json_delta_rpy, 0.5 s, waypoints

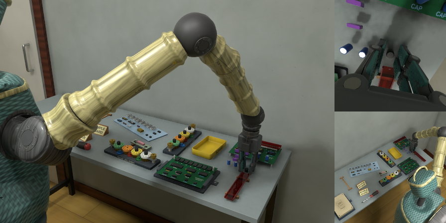R 640 -691 22, 1 0 -100, -13 -99 0, 27. Base. Camera -483 -908 715, 82 43 -38, 46 -89 0

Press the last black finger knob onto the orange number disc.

{"arm": {"position": {"x": 0.1, "y": -0.1, "z": -0.1}, "rotation": {"roll": 0.1, "pitch": -0.2, "yaw": 0.0}, "grip": 0.06}, "base": {"forward": 0.2, "left": 0.0, "turn_left": 0.0}}
